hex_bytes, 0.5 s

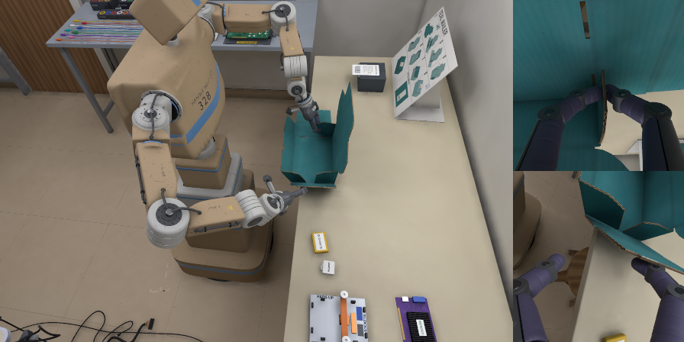R 32 940 646, 34 68 65, 88 -47 3, 76, tips 0 -47 146, 0 46 147. L 164 981 984, 38 92 -4, 15 -1 99, 0, tips 0 12 145, 0 -1 142. Base. Camera 1822, -7 78 63, 100 9 0

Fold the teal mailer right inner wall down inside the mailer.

AE691291689B4F073054E8007D980080082E80080E80481E800800800FFF800800800800800800800800800
